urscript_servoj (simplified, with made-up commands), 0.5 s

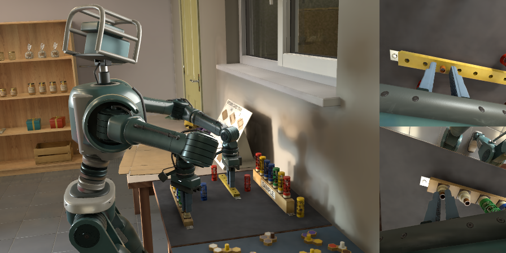R joints 81 45 -112 135 -114 75 -116, 274 -143 55, 0 1 -100, -51 86 1, 10. L joints 74 26 -95 81 78 -76 58, 499 112 28, 0 0 -100, 0 100 0, 27. Torso joints 416. Base. Camera 92 -1508 670, 15 96 -23, 99 -16 -5
right: servoj([1.4202, 0.7779, -1.9538, 2.3494, -1.9978, 1.3026, -2.0316])
right: rq_move(231)
left: servoj([1.2978, 0.4481, -1.6594, 1.4131, 1.3545, -1.3350, 1.0053])
left: rq_move(191)
set_torso([0.416])
set_base([0.000, 0.000, 0.0000])

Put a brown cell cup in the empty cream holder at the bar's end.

right: servoj([1.4207, 0.7782, -1.9530, 2.3504, -1.9955, 1.3033, -2.0313])
right: rq_move(159)
left: servoj([1.2975, 0.4489, -1.6583, 1.4152, 1.3541, -1.3364, 1.0151])
left: rq_move(236)
